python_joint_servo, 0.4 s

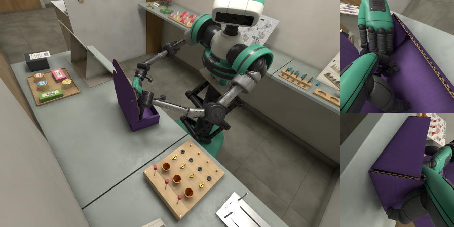R joints 36 39 -40 100 59 -37 -78, 592 -98 847, 80 3 -60, -3 100 0, 44, tips 15 17 124, 21 76 125, 4 76 125, -12 77 122, -27 79 109. L joints 55 14 -38 71 65 -77 -60, 576 24 837, 13 -1 -99, -4 100 -1, 66, tips 13 -4 124, 20 -85 125, 4 -86 125, -13 -88 122, -27 -88 110. Torso joints 237. Base. Camera 779 671 1574, -37 -57 -73, -89 45 11
right.servo_j([0.622, 0.684, -0.703, 1.752, 1.023, -0.640, -1.363])
right.gripper.move(0.044)
right.move_thumb(0.015, 0.017, 0.124)
right.move_index(0.021, 0.076, 0.125)
right.move_middle(0.004, 0.076, 0.125)
right.move_ring(-0.012, 0.077, 0.122)
right.move_little(-0.027, 0.079, 0.109)
left.servo_j([0.958, 0.248, -0.666, 1.231, 1.140, -1.352, -1.051])
left.gripper.move(0.066)
left.move_thumb(0.013, -0.004, 0.124)
left.move_index(0.020, -0.085, 0.125)
left.move_middle(0.004, -0.086, 0.125)
left.move_ring(-0.013, -0.088, 0.122)
left.move_little(-0.027, -0.088, 0.110)
torso.move(0.237)
base.move(0.000, 0.000, 0.000)

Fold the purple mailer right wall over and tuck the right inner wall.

right.servo_j([0.609, 0.679, -0.712, 1.729, 1.028, -0.588, -1.407])
right.gripper.move(0.041)
right.move_thumb(0.015, 0.017, 0.125)
right.move_index(0.021, 0.072, 0.125)
right.move_middle(0.004, 0.073, 0.125)
right.move_ring(-0.012, 0.073, 0.122)
right.move_little(-0.027, 0.074, 0.109)
left.servo_j([0.958, 0.238, -0.677, 1.196, 1.132, -1.343, -1.067])
left.gripper.move(0.065)
left.move_thumb(0.015, -0.007, 0.125)
left.move_index(0.021, -0.086, 0.125)
left.move_middle(0.004, -0.087, 0.125)
left.move_little(-0.028, -0.090, 0.109)
torso.move(0.236)
